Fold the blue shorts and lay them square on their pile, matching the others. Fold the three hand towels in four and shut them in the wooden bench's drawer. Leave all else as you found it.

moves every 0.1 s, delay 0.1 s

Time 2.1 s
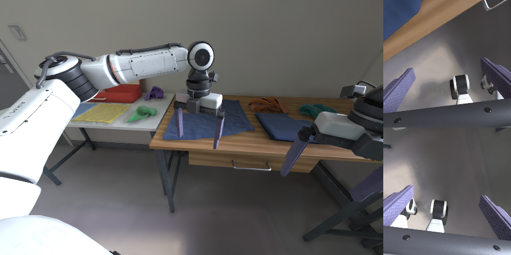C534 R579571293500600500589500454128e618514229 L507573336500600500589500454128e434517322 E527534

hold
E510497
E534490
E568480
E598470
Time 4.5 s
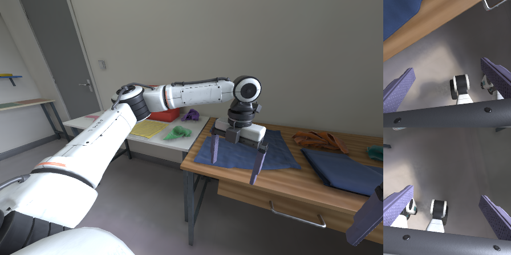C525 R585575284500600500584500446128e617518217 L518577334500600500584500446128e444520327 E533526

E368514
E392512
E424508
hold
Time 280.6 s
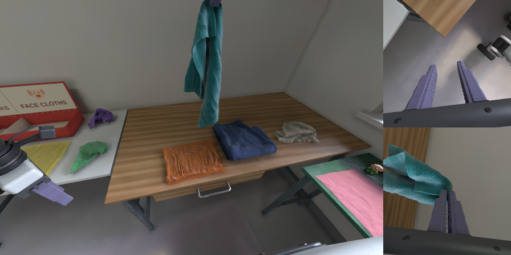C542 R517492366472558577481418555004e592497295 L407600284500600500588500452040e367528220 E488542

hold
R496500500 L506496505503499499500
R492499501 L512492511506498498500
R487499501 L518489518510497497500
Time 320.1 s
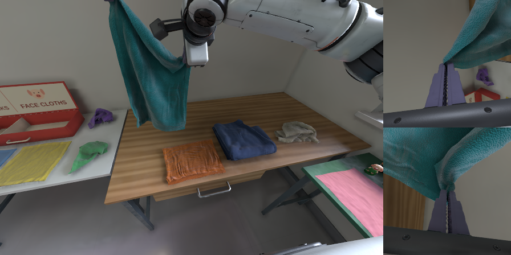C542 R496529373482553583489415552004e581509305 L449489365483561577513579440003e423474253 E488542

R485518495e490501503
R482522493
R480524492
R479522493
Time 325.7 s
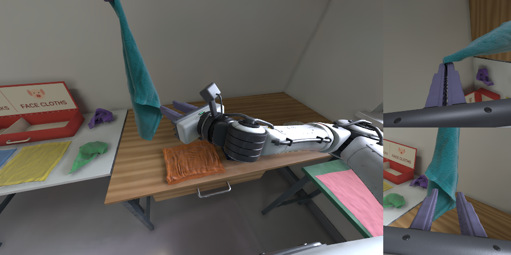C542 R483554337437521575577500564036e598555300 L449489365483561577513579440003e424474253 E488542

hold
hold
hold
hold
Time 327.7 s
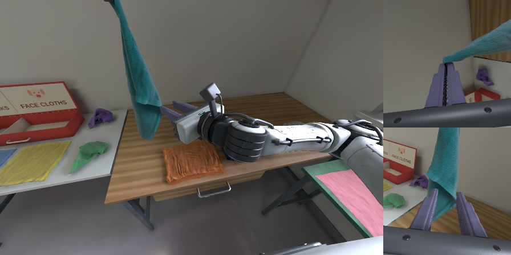C542 R483554337437521575577500564036e598555300 L449489365483561577513579440003e424474253 E488542

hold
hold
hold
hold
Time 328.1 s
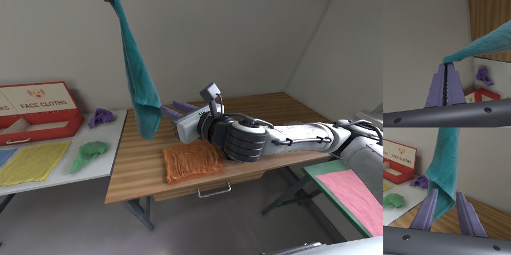C542 R483554337437521575577500564036e598555300 L449489365483561577513579440003e424474253 E488542

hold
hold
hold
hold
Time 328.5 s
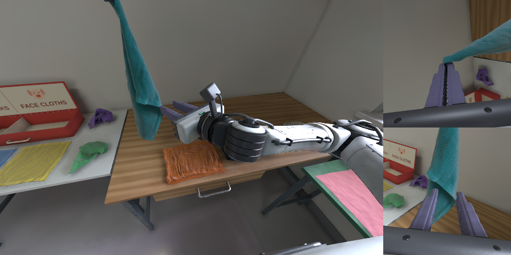C542 R483554337437521575577500564036e598555300 L449489365483561577513579440003e424474253 E488542

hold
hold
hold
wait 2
R501501499500501500500 L501501499500498498500
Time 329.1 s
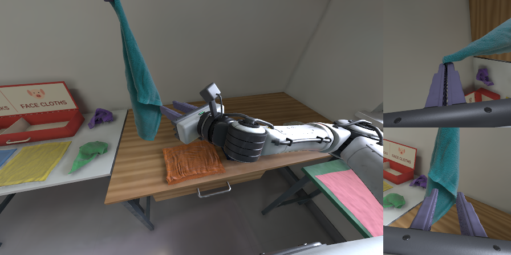C542 R483554337437521575577500564036e598555300 L449490365483561577514579440003e424474253 E488542

R502502499 L502502497499495495500
R502504497500502500500 L503503496499492492500
R503504497499503500500 L504504495499490491500
R502504496499503500500 L504504495499489490500
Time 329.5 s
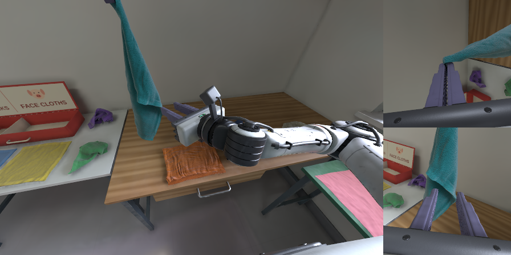C542 R484556336439522577578500562036e597556300 L450491364482564575528576441003e426474253 E488542

R502504496500502500500 L504504495500488490500
R503505497500502500500 L504505495500489490500
R503504497500503500500 L504504494499489490500
R503504496500503500500 L503504494499489490500
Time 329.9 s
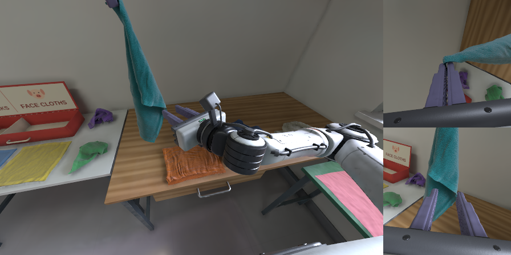C542 R485558335442522579581500559036e595558301 L452493361479568571549570447003e429473254 E488542

R503504496500503500500 L504505495499489490500e508498500
R503505497499503500500 L504505495499489490500
R503505497 L505503495499489490500
R503504497500502499500 L504504494499489490500
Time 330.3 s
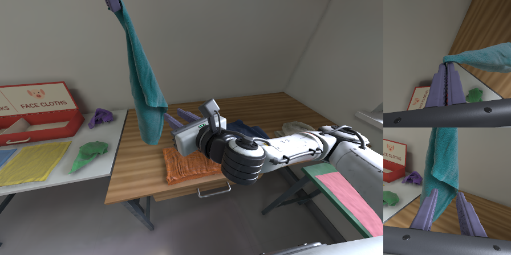C542 R487560333445522581583501556036e593561301 L454495359478572566567560456003e432473255 E488542

R503504497500503499500 L505505494500489490500
R502504496500503500500 L505505494500489490500
R502504496500503500500 L504504495499489489500
R503505496500503500500 L504504495499489489500
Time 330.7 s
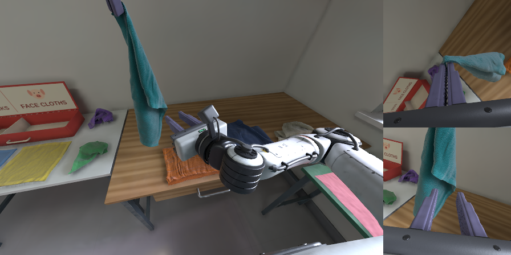C542 R488561331449523583585500552036e591563301 L456497357479576562582548469003e433473255 E488542

R503505497499503500500 L505505495499489490500
R503504497499503500500 L506504495499489490500
R503504497 L505504495499489490500
R503505496500502500500e495501502 L504504495499489490500e504499498
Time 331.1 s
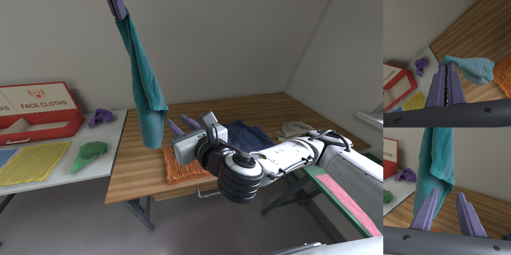C542 R489563330452523585587501549036e589565301 L458499355481580557592534483003e435474256 E488542

R503505496500503499500e493501502 L505504494499489490500
R502503497500503500500 L505504494500489490500
R502504497500503500500 L505505495500489490500
R503505497500503500500 L505504495499489490500
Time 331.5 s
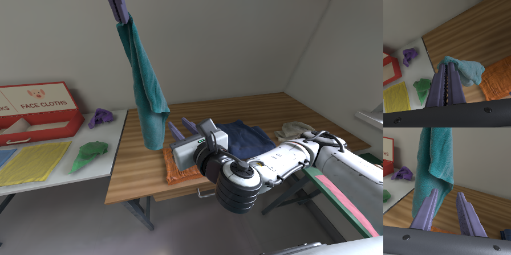C542 R490565328456523587589500545036e586566301 L460501352484583554598520499003e435473256 E488542

R503505497499503500500 L505504495499489490500
R502504497499503500500 L505504495499489490500
R502504497500502499500 L505504495499489490500
R502504497500502499500 L504503496499492492500
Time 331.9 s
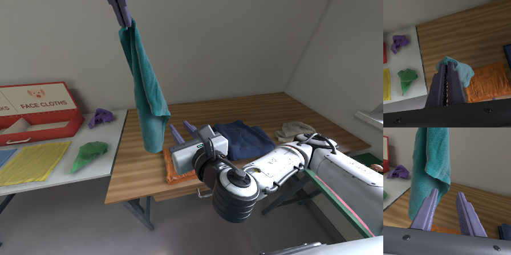C542 R491567327460524588591500542036e584568301 L462503350488586550599505515003e435474256 E488542

R502503498 L503502497500495495500
R501501499 L501501498500497497500
hold
hold
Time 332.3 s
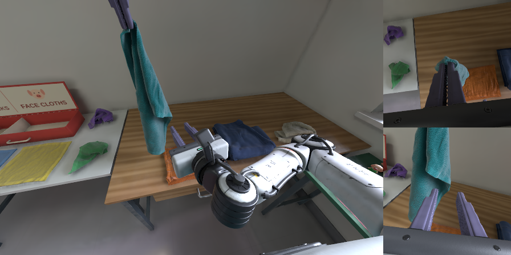C542 R492568326461524589591500541036e583569301 L463503349490587549598500521003e435474256 E488542

hold
hold
hold
hold
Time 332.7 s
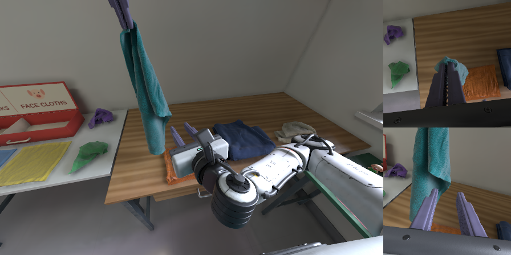C542 R492568326461524589591500541036e583569301 L463503349490587549598500520003e435474256 E488542

hold
hold
hold
hold
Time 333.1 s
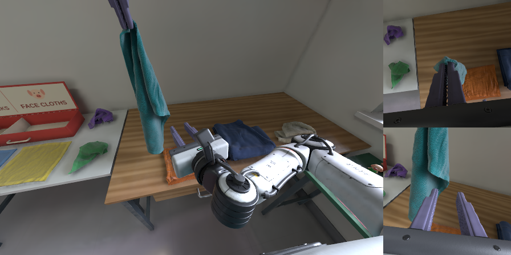C542 R492568326461524589591500541036e583569301 L463503349490587549598500520003e435474256 E488542

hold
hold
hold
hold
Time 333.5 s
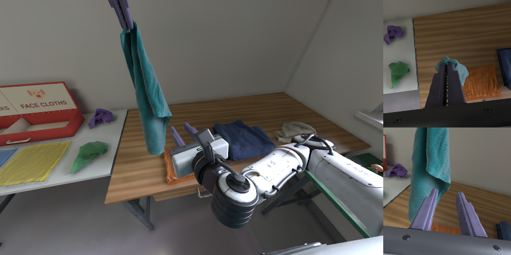C542 R492568326461524589591500541036e583569301 L463503349490587549598500520003e435474256 E488542

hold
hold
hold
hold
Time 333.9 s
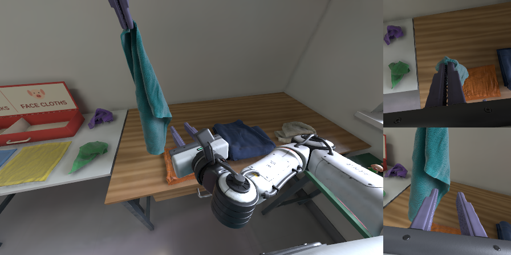C542 R492568327461524589591500541036e583569301 L463503349490587549598500520003e435474256 E488542

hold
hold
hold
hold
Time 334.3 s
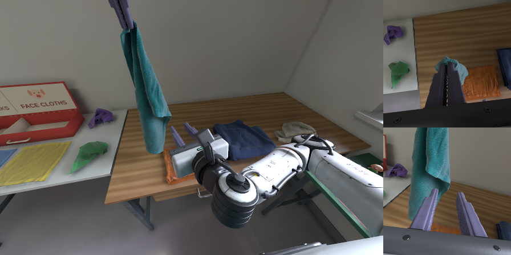C542 R492568327461524589591500541036e583569301 L463503349490587549598500520003e435474256 E488542

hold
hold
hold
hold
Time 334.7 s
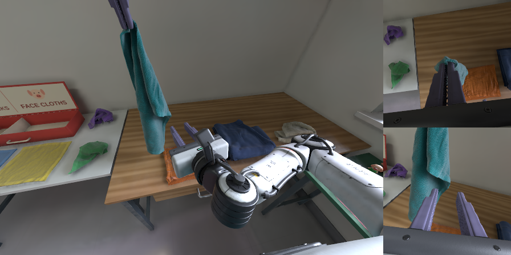C542 R492568327461524589591500541036e583569301 L463503349490587549598500520003e435474256 E488542

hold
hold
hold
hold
R499499500499501500500 L500500500501497498500
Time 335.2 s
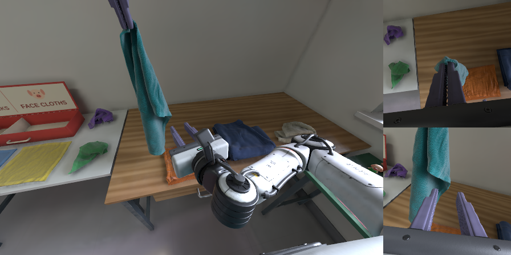C542 R492568327461524589591500541036e583569301 L463503349490587549598500520003e435474256 E488542

R498497500498502500500 L500500500501493497500
R496496501498503499500 L499499501501489495500
R494496501497504499500 L500500501502487494500
R494495502497505499500 L499501500502486493500
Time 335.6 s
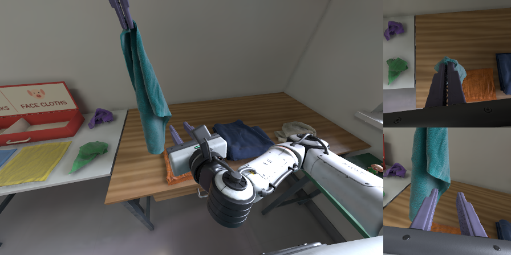C542 R490567327464527589593500537036e576569303 L463503350489586549595494532003e435474256 E488542

R494495501497505499500 L499500500502486493500e504498497
R494495501497504499500 L500499500502487493500
R492495500497503499500e477502501 L500499500502487493500
R486491497498502500500e467536482 L500499501502486493500
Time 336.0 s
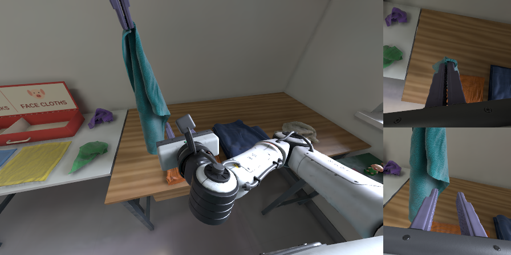C542 R488564327470532590595501531036e566569304 L462503350488586549585483550003e437473255 E488542

R491494500497504500503e458568456 L499500501502486493500
R500498504496506499500e459559452 L499500500502487493500
R501498504497506498500e464533464 L500500500502487493500
R496496502498505499500e466518473 L500500500502486493500e500502503
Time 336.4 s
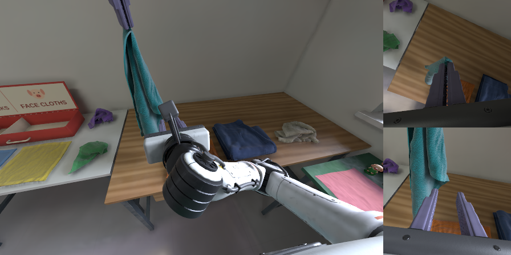C542 R485562328476537590597501525037e549590288 L462503350487586549570473566003e438473255 E488542

R494496501498505499500e467512474 L499500500502486494500
R494495501498505499500e468507477 L499500500502487494500
R495495501497504499500e471503480 L500500500502487493500
R496496501497503499500e478500486 L500500500501489494500
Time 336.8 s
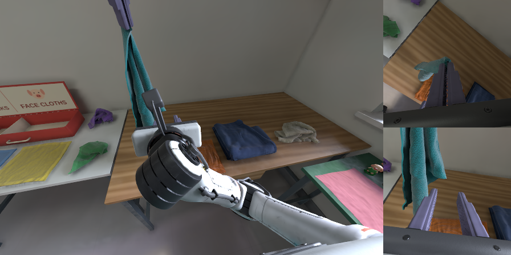C542 R482560328483542589598500519039e535593278 L462503350486586549552465578003e438473256 E488542

R497498501499503500500e486499492 L500499500501492496500
R498499500500502500500e494499497 L500500500
Re498500499
R500499500 L500499500500500500500
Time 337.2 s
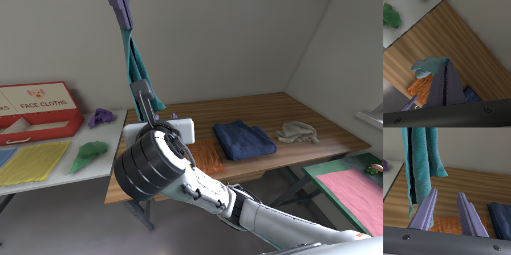C542 R481559329486544589599500515039e531593275 L462503350485586548542462582003e439473256 E488542

hold
hold
hold
hold
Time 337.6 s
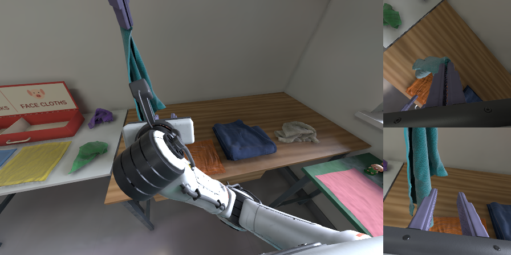C542 R481559329486544589599500515039e531593276 L462503350485587548542462582003e439473256 E488542

hold
hold
hold
hold
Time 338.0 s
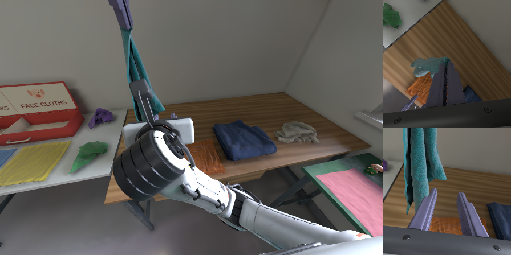C542 R481559329486544589599500515039e531593276 L462503350485587548542462582003e439473256 E488542

hold
hold
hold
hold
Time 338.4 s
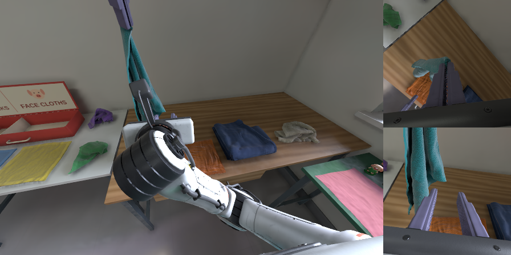C542 R481559329486544589599500515039e531593276 L462503350485587548542462582003e439473256 E488542

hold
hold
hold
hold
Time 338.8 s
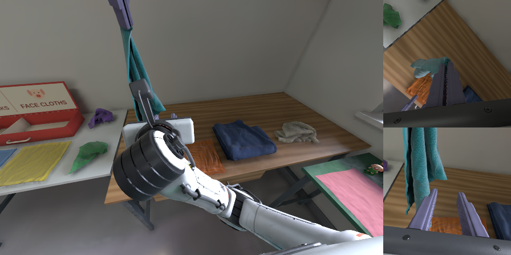C542 R481559329486544589599500515039e531593276 L462503350485587548542462582003e439473256 E488542

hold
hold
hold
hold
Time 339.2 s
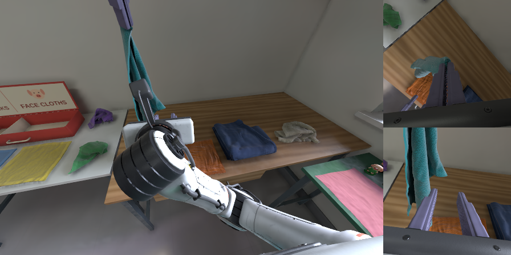C542 R481559329486544589599500515039e531593276 L462503350485587548542462582003e439473256 E488542

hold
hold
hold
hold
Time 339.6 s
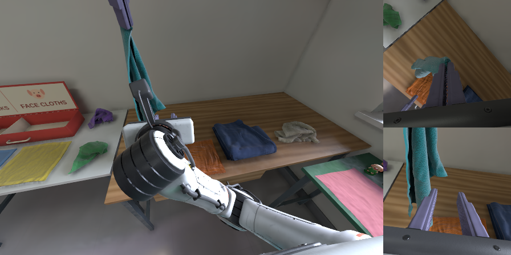C542 R481559329486544589599500515039e531593276 L462503350485587548542462582003e439473256 E488542

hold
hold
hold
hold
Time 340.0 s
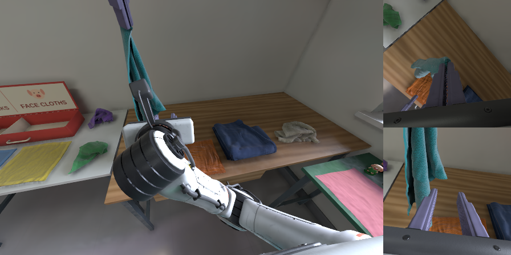C542 R481559329486544589599500515039e531593276 L462503350485587548542462582003e439473256 E488542

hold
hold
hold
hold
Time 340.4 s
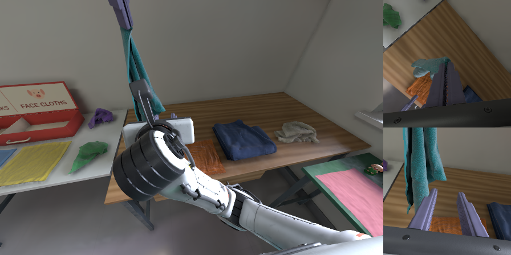C542 R481559329486544589599500515039e531593276 L462503350485587548542462582003e439473256 E488542

R507500502499496500500
R514500505498492500503
R522501507498488499500
R527501508497485499504 L500500500
